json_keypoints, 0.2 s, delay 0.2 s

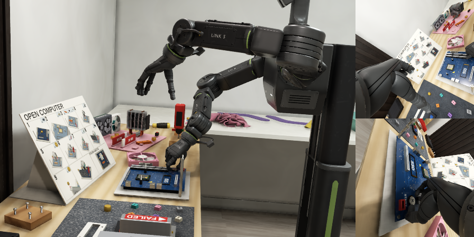R 447 -4 26, 20 -16 -97, 65 76 0, 15, tips 14 20 91, 15 58 92, 5 36 60, -9 35 52, -18 33 47. L 494 295 351, 0 0 -100, -87 50 0, 81, tips 13 10 103, 18 -89 104, 3 -90 105, -11 -90 102, -24 -88 86. Base. Camera 396 1416 513, 3 -98 -20, -100 -5 6
{"right": {"points": [423.5, 15.3, 141.9, 435.9, -17.3, 25.7, 458.3, 9.2, 25.9], "thumb": [14.4, 20.2, 90.8], "index": [14.5, 58.5, 91.8], "middle": [5.3, 36.5, 59.8], "ring": [-8.6, 34.6, 51.7], "little": [-18.0, 33.1, 46.7]}, "left": {"points": [493.4, 295.7, 470.7, 450.1, 320.4, 350.5, 537.2, 270.1, 350.8], "thumb": [12.7, 10.4, 103.3], "index": [17.7, -89.1, 104.2], "middle": [3.3, -89.6, 105.2], "ring": [-10.5, -90.1, 102.1], "little": [-23.7, -87.9, 85.7]}, "base": [0.0, 0.0, 0.000]}

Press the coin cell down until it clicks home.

{"right": {"points": [424.1, 15.1, 147.6, 436.5, -17.5, 31.4, 459.0, 9.0, 31.6], "thumb": [14.5, 20.3, 90.8], "index": [14.5, 58.7, 91.8], "middle": [5.2, 36.6, 62.3], "ring": [-8.6, 34.6, 53.7], "little": [-17.7, 33.6, 47.7]}, "left": {"points": [493.5, 295.6, 470.6, 450.2, 320.6, 350.5, 537.3, 270.2, 350.7]}, "base": [0.1, -0.2, 0.000]}
